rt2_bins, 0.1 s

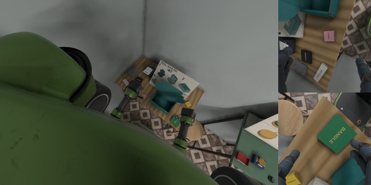R 426 -233 79, -3 4 -100, -60 80 5, 106, tips 0 -62 146, 12 61 147, -12 61 147. L 369 221 184, 48 0 -88, -88 0 -48, 126, tips 0 75 145, 12 -74 147, -12 -74 147. Base. Camera 83 32 974, 35 22 -91, 53 -85 0

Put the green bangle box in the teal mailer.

0 122 126 130 126 128 105 41 128 128 128 128 128 128 128 128 128 128 128 128 128 128 128 0 128 128 128 128 128 128 128 128 128 128 128 128
